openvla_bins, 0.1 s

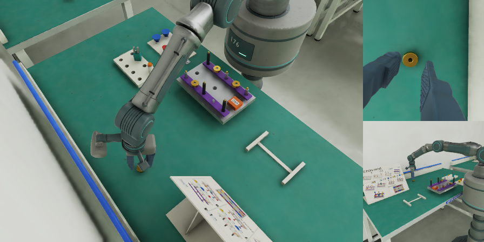R -157 141 832, -16 57 81, -97 5 -23, 36. Base. Camera 1652, -3 -54 -84

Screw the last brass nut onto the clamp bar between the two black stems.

128 128 130 128 128 128 103 128 128 128
